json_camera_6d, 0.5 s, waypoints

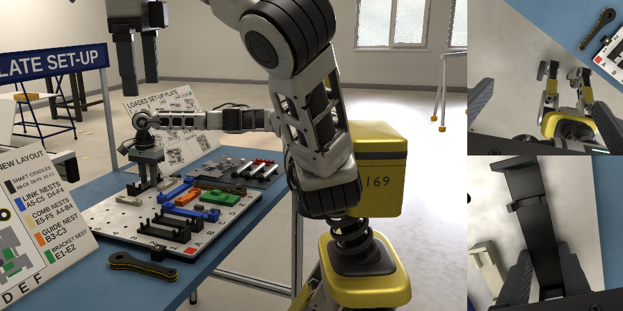R -275 87 1380, 4 95 32, -89 -11 45, 29. L -139 -113 646, 4 95 31, 6 -32 95, 110. Base. Camera 1403, -4 -95 -31
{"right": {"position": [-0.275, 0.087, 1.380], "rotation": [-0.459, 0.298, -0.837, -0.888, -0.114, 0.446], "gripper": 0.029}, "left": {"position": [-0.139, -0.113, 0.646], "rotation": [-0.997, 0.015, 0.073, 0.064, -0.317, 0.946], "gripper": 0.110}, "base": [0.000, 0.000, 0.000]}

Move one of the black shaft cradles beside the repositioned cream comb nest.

{"right": {"position": [-0.275, 0.088, 1.381], "rotation": [-0.454, 0.294, -0.841, -0.890, -0.114, 0.441], "gripper": 0.044}, "left": {"position": [-0.139, -0.113, 0.646], "rotation": [-0.997, 0.016, 0.073, 0.064, -0.317, 0.946], "gripper": 0.110}, "base": [0.000, 0.000, 0.000]}
